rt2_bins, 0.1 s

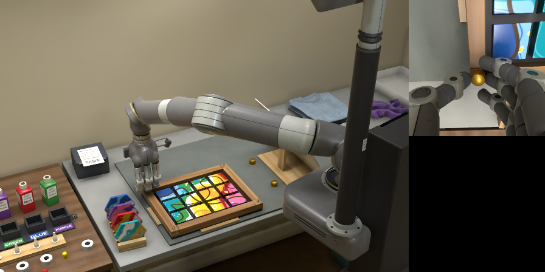R 714 256 67, 0 0 -100, -95 30 0, 20, tips 0 -21 176, 30 11 176, 0 23 179, -30 13 177. Base. Camera -825 1214 1363, 67 -53 -52, -63 -78 -1

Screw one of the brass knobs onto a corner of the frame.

0 127 128 128 128 128 139 219 128 126 128 128 129 128 128 130 128 128 129 128 128 128 128
